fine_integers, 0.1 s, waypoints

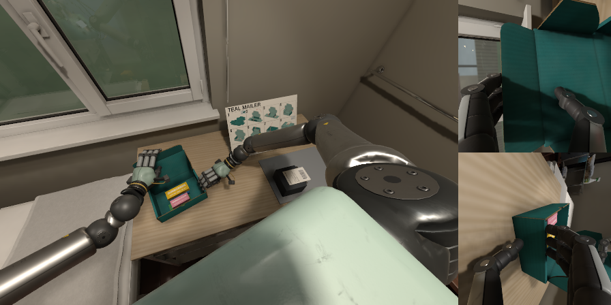R 485 -119 59, -2 86 -52, -3 51 86, 37, tips 0 -28 145, 23 26 147, 0 26 147, -23 26 147. L 601 33 226, 82 -48 -32, -28 15 -95, 67, tips 0 43 145, 23 -46 147, 0 -42 146, -23 -41 147. Base. Head -30 52. Camera 115 -37 778, 53 -31 -79, -50 -87 0
48453,-11860,5862,534,-27291,-15439,3677,0,-2824,14469,2303,2638,14674,0,2622,14684,-2303,2594,14670,60118,3285,22592,-10884,18764,-13646,6725,0,4337,14466,2303,-4585,14704,0,-4158,14629,-2303,-4107,14684,0,0,0,-5221,9084

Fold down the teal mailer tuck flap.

48227,-12168,4797,408,-27413,-15054,2237,0,-2815,14476,2303,1498,14458,0,1483,14473,-2303,1522,14457,60385,3562,21338,-10045,17473,-14615,6679,0,4310,14496,2303,-4103,14687,0,-4096,14632,-2303,-4110,14682,17,-92,5,-5127,9079
